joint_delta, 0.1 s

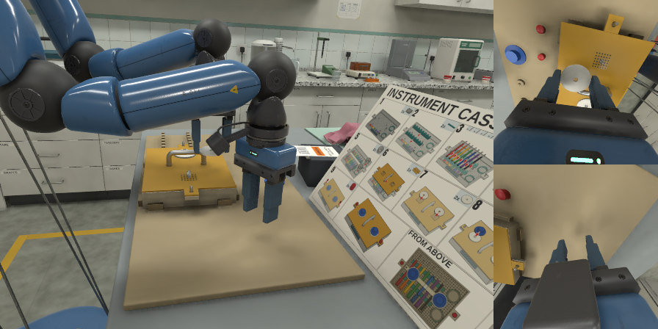R joints 4 19 85 0 -103 -34, 548 -250 69, 0 0 -100, 50 -87 0, 38. L joints -31 22 88 1 -109 122, 490 -40 111, 0 -3 -100, -100 0 0, 55. Torso joints 782. Base. Camera 395 -731 355, 23 90 -38, 97 -23 6

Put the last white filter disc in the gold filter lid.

R500500499500501500500 L462470517502511538490 B500500500
